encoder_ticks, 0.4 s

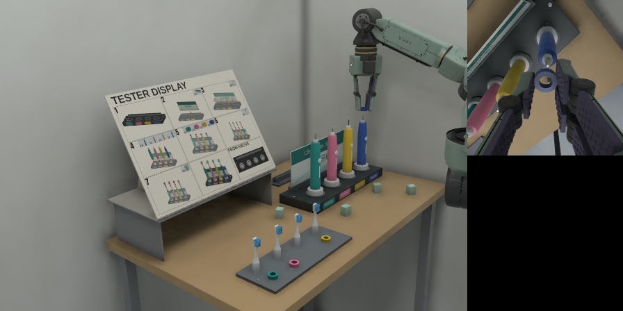R joints 77 113 -70 76 -69 113 52, 657 -301 1092, 0 1 -100, -71 -71 -1, 20. Torso joints 613. Base. Camera -83 1053 1442, 66 -69 -31, -73 -68 -4
2928,3338,1247,2913,1259,3337,2641,20,613,0,0,2048

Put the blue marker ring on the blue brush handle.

2924,3332,1237,2906,1243,3328,2629,0,613,0,0,2048
